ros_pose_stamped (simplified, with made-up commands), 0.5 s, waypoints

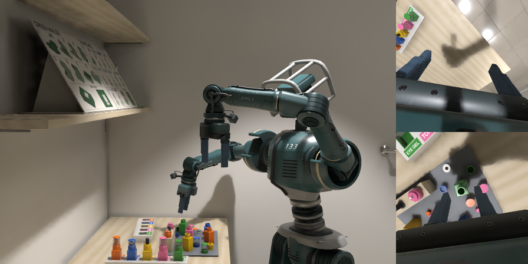R 296 -473 985, 12 -16 -98, -76 -65 1, 46. L 488 130 1289, 0 0 -100, 0 100 0, 110. Base. Camera 1217 1366 1485, -48 -88 -7, -88 48 0
right_pose: {position: {x: 0.2960, y: -0.4734, z: 0.9854}, orientation: {x: 0.905, y: -0.414, z: 0.088, w: 0.046}}
right_gripper: {position: 0.0458}
left_pose: {position: {x: 0.4882, y: 0.1295, z: 1.2890}, orientation: {x: 0.000, y: 1.000, z: 0.000, w: 0.000}}
left_gripper: {position: 0.1100}
base: {forward: 0.0000, left: 0.0000, turn_left: 0.000}

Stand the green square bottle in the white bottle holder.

right_pose: {position: {x: 0.2980, y: -0.4686, z: 0.9570}, orientation: {x: 0.919, y: -0.395, z: -0.001, w: 0.006}}
left_pose: {position: {x: 0.4883, y: 0.1296, z: 1.2887}, orientation: {x: 0.000, y: 1.000, z: 0.000, w: 0.000}}
